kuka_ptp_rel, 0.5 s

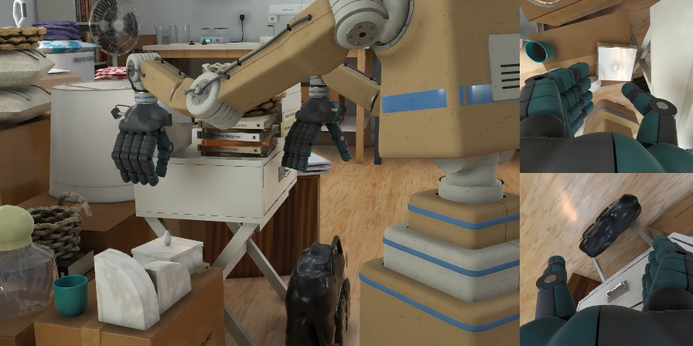R joints 56 -1 70 5 -115 -72, 638 -84 598, -3 0 -100, 0 100 0, 156, tips 0 -96 181, 43 93 184, 14 93 184, -14 93 184, -43 93 184. L joints 55 35 56 30 -105 117, 679 430 616, 0 0 -100, 50 -87 0, 58, tips 0 44 180, 43 -40 183, 14 -40 183, -14 -40 183, -43 -40 183. Torso joints 254. Camera -876 1029 982, 84 -50 -22, -52 -86 -2

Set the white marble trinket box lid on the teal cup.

R: PTP_REL {A1 -0.18, A2 0.00, A3 -0.22, A4 -0.14, A5 0.38, A6 -0.12}
L: PTP_REL {A1 0.06, A2 1.27, A3 4.07, A4 1.26, A5 -1.75, A6 1.60}
SET_torso({t1 -44.1})
